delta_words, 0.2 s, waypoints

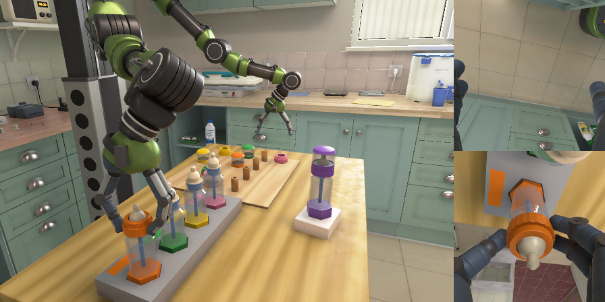R -152 270 420, 1 98 -20, 100 -2 -8, 40, tips 0 -29 145, 12 28 146, -12 28 146. L 203 367 1300, 0 100 0, -96 0 26, 126, tips 0 75 145, 12 -74 147, -12 -74 147. Base. Camera 1262, -1 33 94, 100 2 0

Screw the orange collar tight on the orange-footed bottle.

R left 1 away 1 cw 4 open 3t500498500i500503500m500503500 L near 1 tipaway 0 B500500500
